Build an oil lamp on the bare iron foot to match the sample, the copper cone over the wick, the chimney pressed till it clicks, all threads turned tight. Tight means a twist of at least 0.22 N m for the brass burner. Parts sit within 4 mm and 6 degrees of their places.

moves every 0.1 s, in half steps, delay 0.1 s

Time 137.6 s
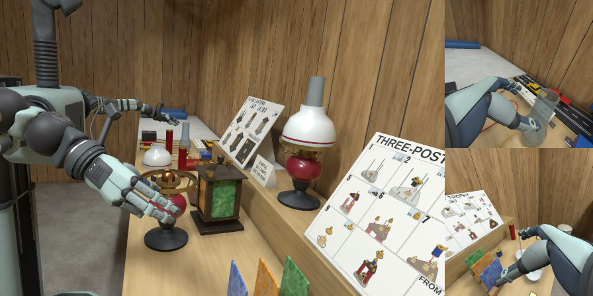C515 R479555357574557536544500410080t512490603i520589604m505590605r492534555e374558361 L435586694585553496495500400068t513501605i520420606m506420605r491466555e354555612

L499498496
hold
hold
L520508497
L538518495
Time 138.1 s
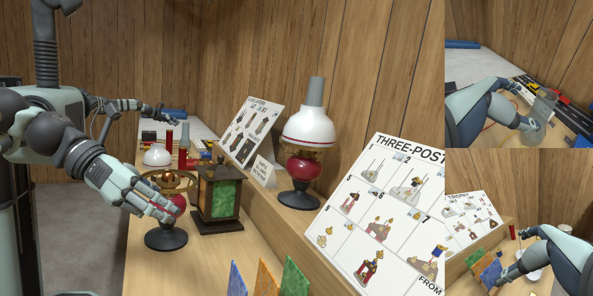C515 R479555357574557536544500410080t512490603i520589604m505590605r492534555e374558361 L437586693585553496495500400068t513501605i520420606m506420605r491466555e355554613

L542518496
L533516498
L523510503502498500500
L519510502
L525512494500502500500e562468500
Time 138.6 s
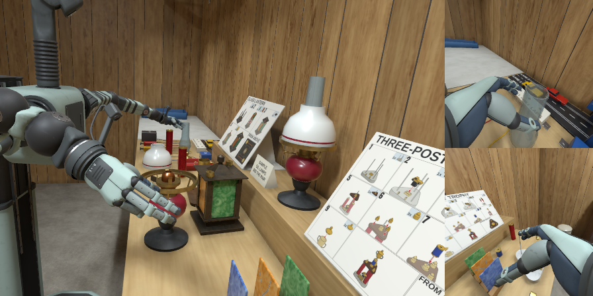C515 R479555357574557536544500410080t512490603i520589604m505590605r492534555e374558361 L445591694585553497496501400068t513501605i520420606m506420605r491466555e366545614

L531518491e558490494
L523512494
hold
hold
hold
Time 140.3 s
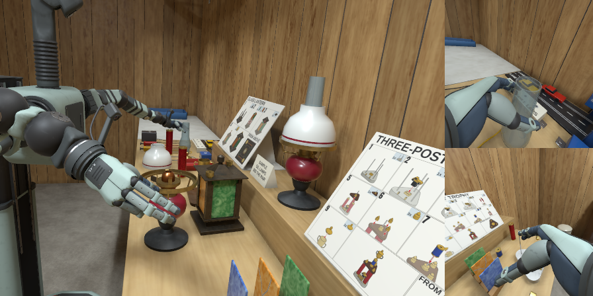C515 R479555357574557536544500410080t512490603i520589604m505590605r492534555e374558361 L449595693585553496495500400065t513500605i520422606m505422605r491466555e374545613

Lt500496500i500504500m500505500
Lt500496500i500504500m500505500
Lt500496500i500504500m500505500
Lt500496500i500504500m500505500
Lt500496500i500504500m500505500
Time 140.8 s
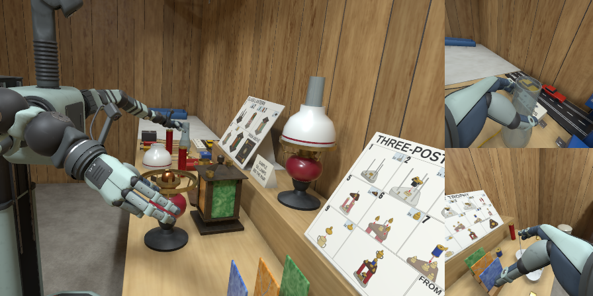C515 R479555357574557536544500410080t512490603i520589604m505590605r492534555e374558361 L449595693585553496495500400052t513493605i520428606m505430605r491466555e374545613

Lt500496500i500504500m500505500
Lt500496500i500504500m500505500
Lt500496500i500504500m500501500
Lt500501500i500505500
Li500505500
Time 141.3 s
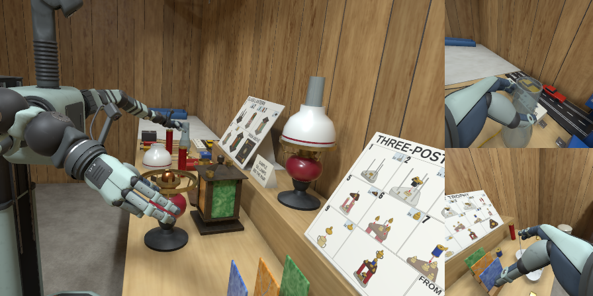C515 R479555357574557536544500410080t512490603i520589604m505590605r492534555e374558361 L449595693585553496495500400045t513490605i520434606m506432606r491466555e374545613

Lt499500500i500501500
Lt501482498i499507499m500508498r500500499
Lt502465491i498514496m499516495r500500498
L498496499t504456484i498521494m499521493
L498484499i498521494m499521493r500500498
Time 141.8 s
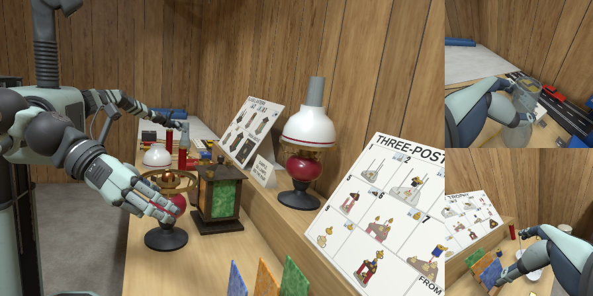C515 R479555357574557536544500410080t512490603i520589604m505590605r492534555e374558361 L449595693585553496495500400040t513487604i520436605m505434605r491466553e374545613

L496468501t504458483i498523493m499523492r500500498
L498452499r500500498
L497444497m500523492r500500498
L497446497
L498456499r500500498e493474498
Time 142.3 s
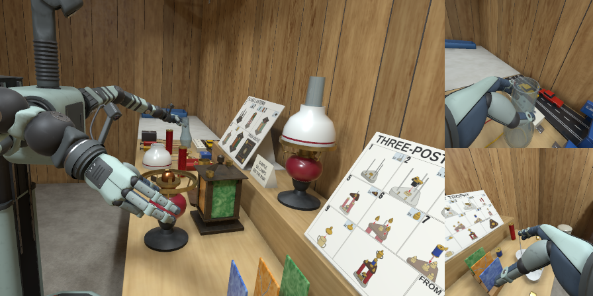C515 R479555357574557536544500410080t512490603i520589604m505590605r492534555e374558361 L449584693585553496495500400039t513487605i520436605m505434605r491466551e369539613

L498472499e500480498
Le502490500
Lr500499498
hold
L498496499
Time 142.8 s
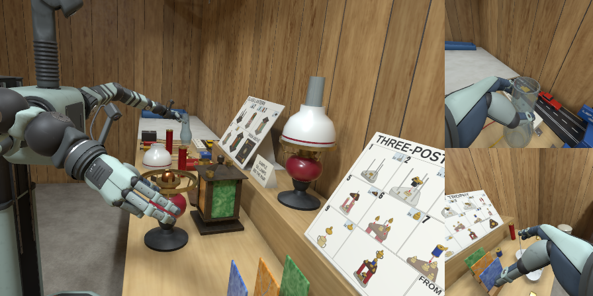C515 R479555357574557536544500410080t512490603i520589604m505590605r492534555e374559361 L449581693585553496495500400039t512487605i520436605m505434605r491465548e369536613

hold
hold
L505482486500502498500
L512466472500506498500e499460494
L521456450502512500500e505434488
L528458427502518501500e515424484
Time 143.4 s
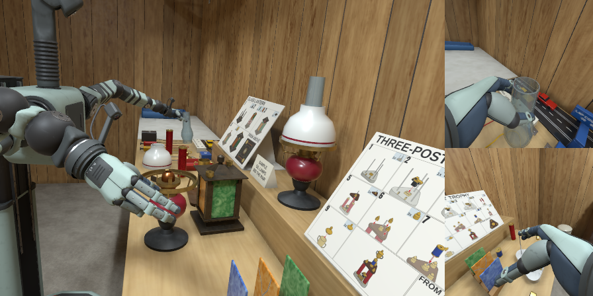C515 R479555357574557535544500410080t512490603i520589604m505590605r492534555e374558361 L452576688585553492490500400039t512487605i520436605m505434605r491465548e369529612

L535458407500528502500t505458483r500499499e523424478
L540458394500538502500e536428471
L542462385500544502500e545436466
L541466379500546502500e536450471
L538466378500546502500e521460474
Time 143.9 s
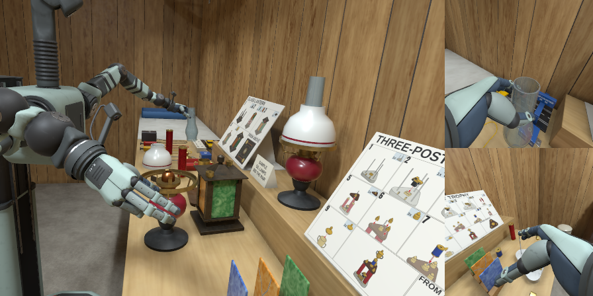C515 R479555357574557536544500410080t512490603i520589604m505590605r492534555e374558361 L462567660577554466460500408039t512487605i520436605m505434605r491464547e377511604

L536466376500548502500e513468478
L534468375500548502500
L531468373500548502500
L529468372500548502500
L527470372502546500500
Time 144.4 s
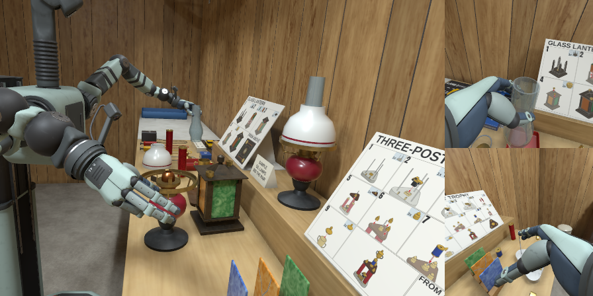C515 R479555357574557536544500410080t512490603i520589604m505590605r492534555e374558361 L471559626556555438426499433039t512487605i520436605m505434605r491464547e381503598

L525472373502546500500
L523472373500546502500
L519472372500546502500
L518472370502546501500
L516474371502546500500
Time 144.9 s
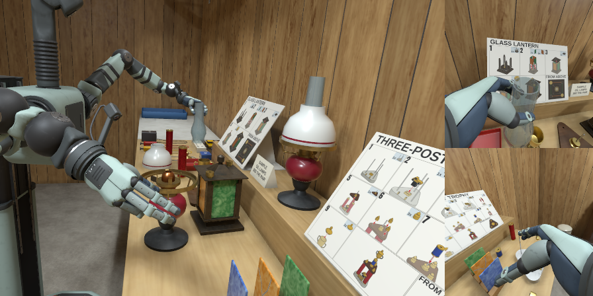C515 R479555357574557536544500410080t512490603i520589604m505590605r492534555e374558361 L476552592526557422405499468039t512487605i520436605m505434605r491464547e388497592

L514474369502546500500
L510474370500546500500
L507474369502546501500
L505474369502544501500
L505474367502542500500
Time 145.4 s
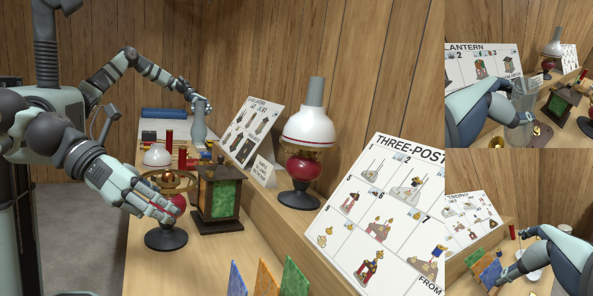C515 R479555356574557536544500410080t512490603i520589604m505590605r492534555e374558361 L478546558492558419400499509039t512487605i520436605m505434605r491464547e397495583

L501476368500536500500
L497478367500528500500
L493478368500518500500t506458483
L491478368
L487476367500502498500
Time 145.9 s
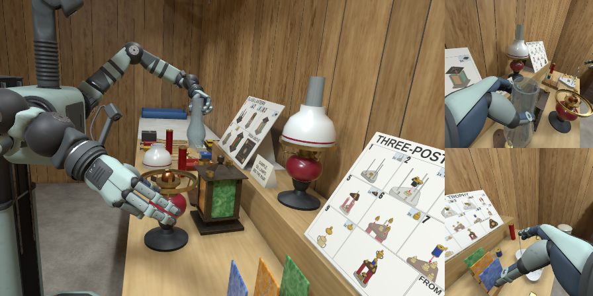C515 R479555356574557536544500410080t512490603i520589604m505590605r492534555e374559361 L478541523474558423405498531039t513487605i520436605m505434605r491464547e404489569

L485478370
L483480370
L483482370
L481482371
L477484372
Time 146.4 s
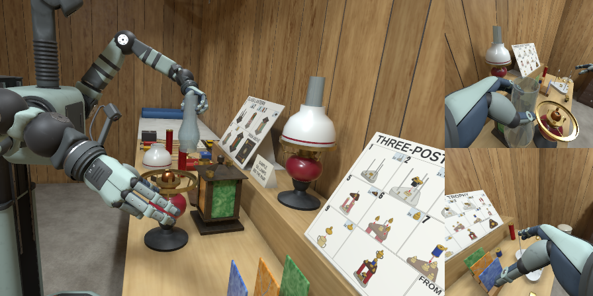C515 R479555356574557536544500410080t512490603i520589604m505590605r492534555e374558361 L474536488474559423405499531039t514487605i520436605m505434605r491464547e402482549

L473486373
L471488373498500500500
L472492385
L476498401
L479504423e502506465
